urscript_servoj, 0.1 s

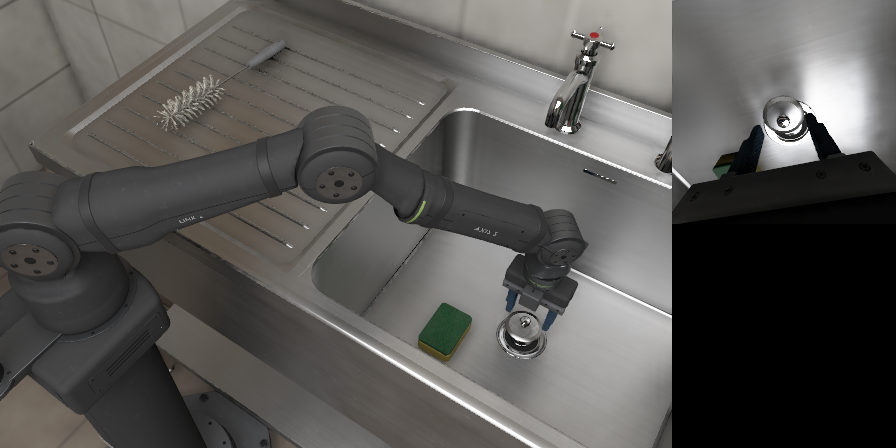R joints 50 82 36 0 62 -50, 502 -572 47, 0 0 -100, 0 -100 0, 60. Camera -200 -688 1084, 50 39 -77, 58 -81 -4
servoj([0.8714, 1.4389, 0.6318, 0.0024, 1.0734, -0.8709])
rq_move(115)

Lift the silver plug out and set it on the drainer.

servoj([0.8715, 1.4577, 0.6386, 0.0002, 1.0394, -0.8701])
rq_move(162)
